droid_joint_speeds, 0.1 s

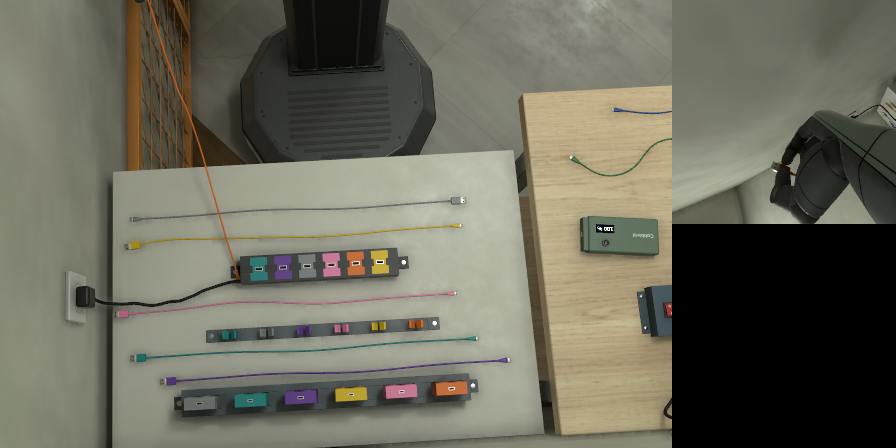R joints 117 -1 73 131 -101 61, 61 -387 1100, 24 3 97, 75 -64 -17, 1, tips 23 42 129, 24 70 131, 8 54 77, -14 51 68. Torso joints 733. Base. Camera 797 -62 2269, -20 2 -98, 6 100 0

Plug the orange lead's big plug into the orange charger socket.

[0.00, 0.00, -0.02, 0.00, -0.01, -0.01, 1.00, 0.000, 0.000, 0.000, 0.000, 0.000, 0.000, 0.000, 0.000, 0.000, 0.000, 0.000, 0.000, 0.000, 0.000, 0.000, 0.00]
